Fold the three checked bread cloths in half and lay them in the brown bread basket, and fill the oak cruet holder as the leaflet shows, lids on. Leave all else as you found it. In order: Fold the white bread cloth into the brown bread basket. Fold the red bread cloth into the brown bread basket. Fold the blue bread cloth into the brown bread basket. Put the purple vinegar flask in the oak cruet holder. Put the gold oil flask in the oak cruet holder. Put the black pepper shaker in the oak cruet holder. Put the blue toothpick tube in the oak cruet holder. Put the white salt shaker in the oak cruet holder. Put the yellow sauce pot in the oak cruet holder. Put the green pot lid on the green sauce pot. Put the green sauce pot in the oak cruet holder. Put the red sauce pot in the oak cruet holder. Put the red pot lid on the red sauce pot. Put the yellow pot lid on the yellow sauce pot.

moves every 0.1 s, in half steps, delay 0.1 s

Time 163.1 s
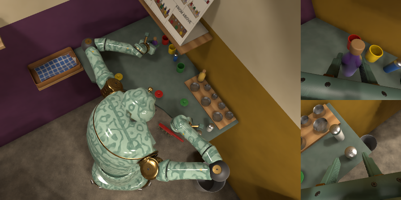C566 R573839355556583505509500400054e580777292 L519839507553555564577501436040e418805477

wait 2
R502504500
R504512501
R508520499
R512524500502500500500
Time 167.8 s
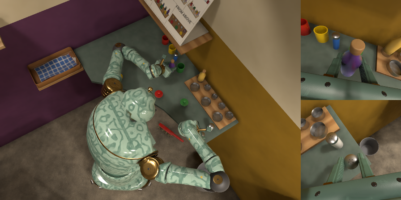C566 R583842352555583510517500401033e580782281 L546837461565556552563501422040e461825484

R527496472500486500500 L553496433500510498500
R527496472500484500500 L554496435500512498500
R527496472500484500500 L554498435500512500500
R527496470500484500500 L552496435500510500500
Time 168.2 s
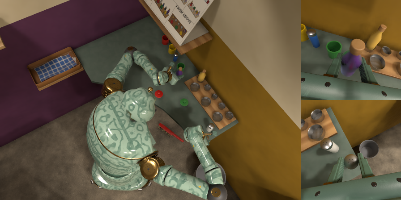C566 R589841346553583516528500404033e577786269 L558837448569555547556501417040e479828479

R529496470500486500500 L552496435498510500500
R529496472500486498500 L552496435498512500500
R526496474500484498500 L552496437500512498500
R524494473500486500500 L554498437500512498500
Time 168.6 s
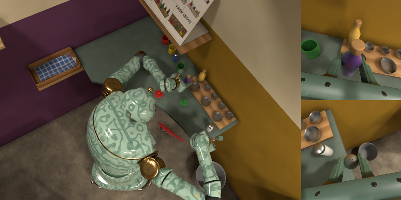C566 R595841340552583521538500408033e572791257 L569837434572556541550500413040e494829472

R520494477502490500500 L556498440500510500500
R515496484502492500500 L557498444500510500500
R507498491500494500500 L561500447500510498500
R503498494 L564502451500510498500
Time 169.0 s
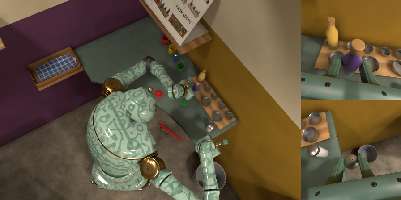C566 R599840336550583526545501411033e567795249 L582837421574556537543501410040e506829462

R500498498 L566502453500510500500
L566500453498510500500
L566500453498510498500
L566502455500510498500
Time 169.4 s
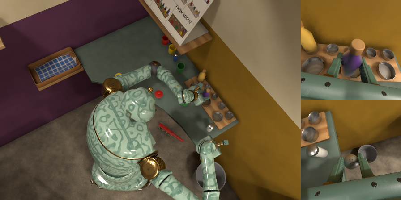C566 R600840336549583526546500411033e566796249 L596837411577556531537501407040e515828453

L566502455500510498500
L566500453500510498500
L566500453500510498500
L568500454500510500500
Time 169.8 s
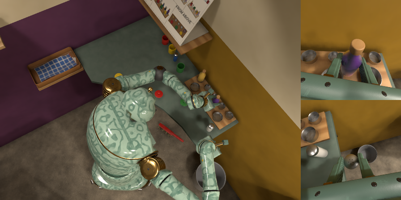C566 R600840336549583526546500411033e566796249 L610838401579556526531501405040e522825443

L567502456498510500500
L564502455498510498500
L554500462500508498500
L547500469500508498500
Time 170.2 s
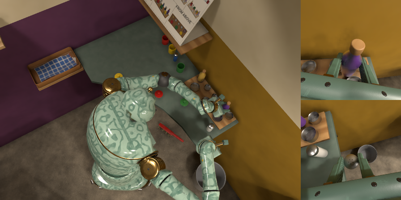C566 R600840336549583526546500411033e566796249 L625839391580556521525501403040e528821430

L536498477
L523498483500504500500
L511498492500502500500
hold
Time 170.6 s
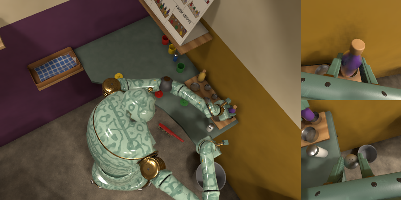C566 R600840336549583526546500411033e566796249 L632839386581556519522501402040e530819421

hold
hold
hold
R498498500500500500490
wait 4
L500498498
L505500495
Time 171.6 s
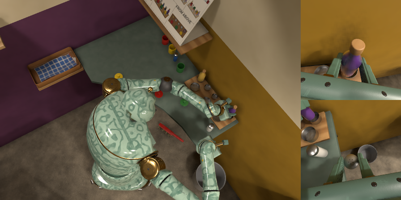C566 R600840336549583526546500411033e566796249 L632839386581556518522501402040e530818420

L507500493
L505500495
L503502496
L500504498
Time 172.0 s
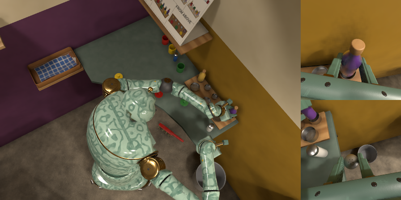C566 R600840336549583526546500411033e566796249 L633840385581556519522501402040e531818418

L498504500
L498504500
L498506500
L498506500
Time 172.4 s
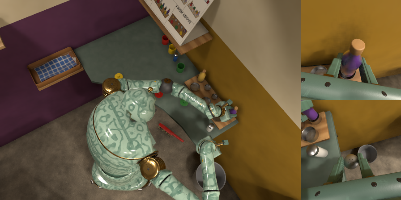C566 R599840336549583526546500411033e566796249 L634841385581556518522501402040e531819418

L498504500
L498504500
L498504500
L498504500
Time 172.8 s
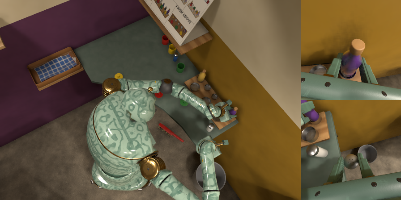C566 R599840336549583526546500411033e566796249 L634843385581556518522501402040e531820418

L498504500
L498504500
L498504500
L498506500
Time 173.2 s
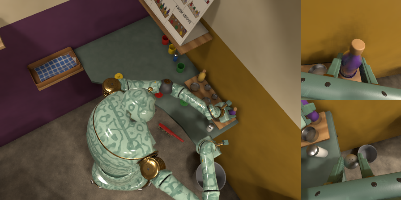C566 R600840336549583526546500411033e566796249 L633844385581556518522501402040e531820418

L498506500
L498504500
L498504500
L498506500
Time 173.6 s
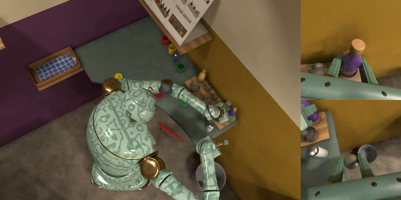C566 R599840336549583526546500411033e566796249 L633846385581556518522501402040e530821418

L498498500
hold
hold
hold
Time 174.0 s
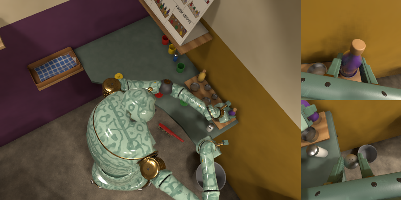C566 R600840336549583526546500411033e566796249 L633846385581556518522501402039e530821418

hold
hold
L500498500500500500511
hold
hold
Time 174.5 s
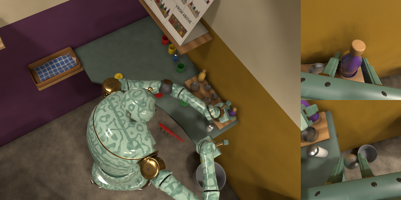C566 R599840336549583526546500411033e566796249 L634846385581556518522501402050e530821418

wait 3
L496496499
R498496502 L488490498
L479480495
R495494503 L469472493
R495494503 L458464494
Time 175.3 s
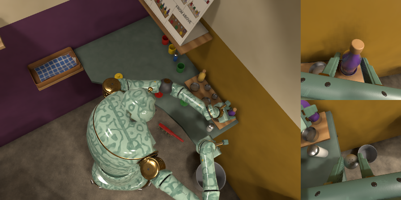C566 R599840336549583526546500411033e566796249 L631844385581556518522500402050e530821419

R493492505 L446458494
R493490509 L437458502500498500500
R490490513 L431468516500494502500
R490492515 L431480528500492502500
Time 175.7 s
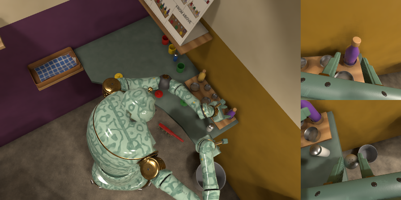C566 R598839337549583526546500411033e567795250 L620836384581555518522501402050e529821427

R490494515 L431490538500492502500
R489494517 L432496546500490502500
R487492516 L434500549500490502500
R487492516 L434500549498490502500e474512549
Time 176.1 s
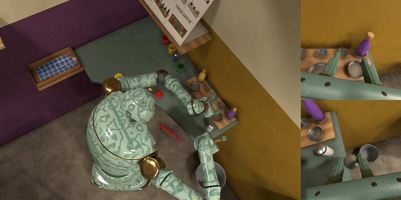C566 R596837340549583526546500411033e569793253 L606833391579556523527500404050e525825437

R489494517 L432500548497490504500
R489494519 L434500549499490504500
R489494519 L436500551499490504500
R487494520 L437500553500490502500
